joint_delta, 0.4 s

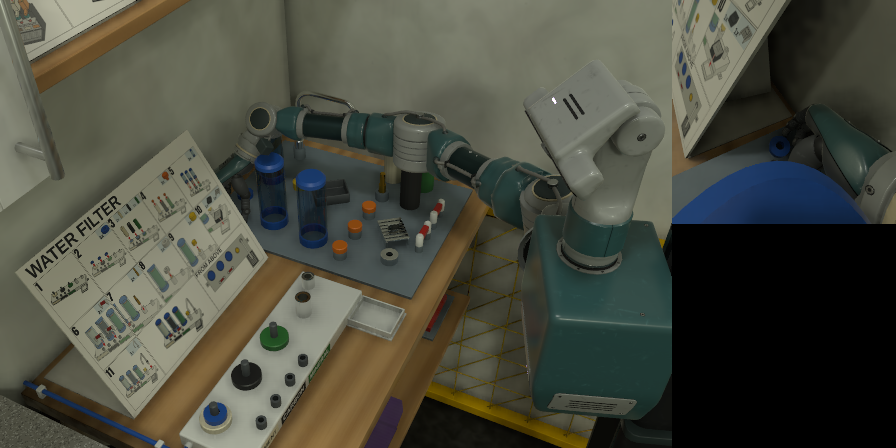R joints 76 53 -74 43 116 -64 -35, 661 -407 23, -10 29 -95, 94 34 1, 29, tips 15 16 124, 15 77 125, 7 43 74, -10 40 66, -22 39 59. Torso joints 626. Base. Camera 282 708 962, 10 -76 -64, -99 -12 -2

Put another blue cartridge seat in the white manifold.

R499502500505499501503492t501505500i500495500m500500500r500500499l500500500 B500500500
